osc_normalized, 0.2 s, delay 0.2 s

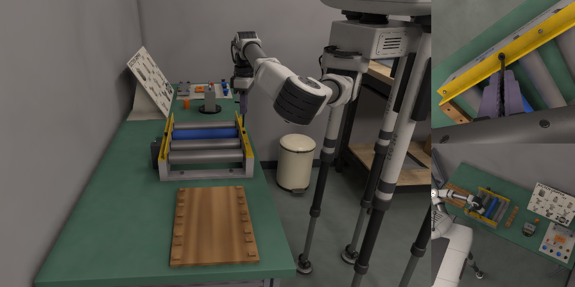R 512 -129 172, 0 -1 -100, 54 84 -1, 5. Base. Camera 846 779 553, -22 -86 -47, -97 25 -1

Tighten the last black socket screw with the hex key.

[0.270, -0.056, 0.007, -0.003, 0.002, 0.462, 1.00, 0.000, 0.000, 0.000]
